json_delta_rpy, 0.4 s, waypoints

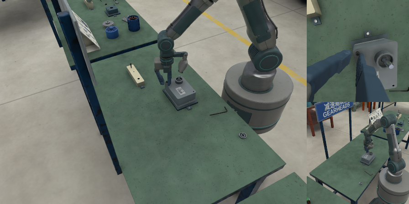R 359 -324 903, -2 1 -100, -67 74 2, 17. Base. Camera 1029 326 1717, -46 -53 -72, -71 70 -6

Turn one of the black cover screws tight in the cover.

{"arm": {"position": {"x": -18.4, "y": -22.2, "z": 0.7}, "rotation": {"roll": -0.6, "pitch": -0.9, "yaw": 0.1}}, "base": {"forward": 0.5, "left": -0.3, "turn_left": 0.0}}
